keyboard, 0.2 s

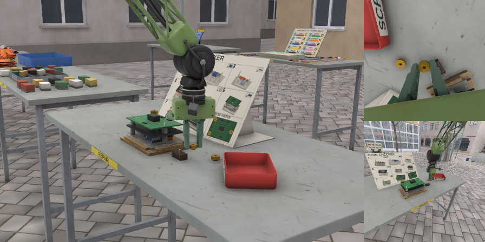R 32 356 1134, 0 100 0, -97 0 -22, 24. Base. Camera 1245, 0 24 97, 100 0 0

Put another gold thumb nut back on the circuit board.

> a24 r24 w26 q15 x12
